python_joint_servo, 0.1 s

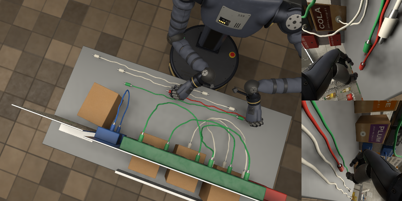R joints 14 2 -46 109 -49 -108 9, 452 -140 49, -1 -74 -67, 100 -1 0, 10, tips 15 29 124, 15 65 125, 6 43 74, -10 40 66, -21 39 60. L joints 47 57 -82 125 0 -100 46, 453 334 48, 8 74 -67, -99 11 1, 14, tips 15 -26 124, 15 -68 125, 6 -43 74, -10 -41 66, -21 -39 60. Torso joints 607. Base. Camera 733 -136 1345, -15 -7 -99, -34 94 -2
right.servo_j([0.248, 0.042, -0.807, 1.895, -0.861, -1.893, 0.151])
right.gripper.move(0.010)
right.move_thumb(0.015, 0.029, 0.124)
right.move_index(0.015, 0.065, 0.125)
right.move_middle(0.006, 0.043, 0.074)
right.move_ring(-0.010, 0.040, 0.066)
right.move_little(-0.021, 0.039, 0.060)
left.servo_j([0.812, 0.993, -1.433, 2.182, -0.005, -1.739, 0.811])
left.gripper.move(0.014)
left.move_thumb(0.015, -0.026, 0.124)
left.move_index(0.015, -0.068, 0.125)
left.move_middle(0.006, -0.043, 0.074)
left.move_ring(-0.010, -0.041, 0.066)
left.move_little(-0.021, -0.039, 0.060)
torso.move(0.607)
base.move(0.000, 0.000, 0.000)

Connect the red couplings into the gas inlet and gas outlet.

right.servo_j([0.218, 0.053, -0.807, 1.846, -0.857, -1.839, 0.211])
right.move_thumb(0.015, 0.028, 0.125)
right.move_ring(-0.010, 0.041, 0.065)
right.move_little(-0.021, 0.039, 0.059)
left.servo_j([0.777, 0.968, -1.451, 2.127, -0.046, -1.707, 0.840])
left.gripper.move(0.015)
left.move_middle(0.006, -0.044, 0.073)
left.move_ring(-0.010, -0.040, 0.066)
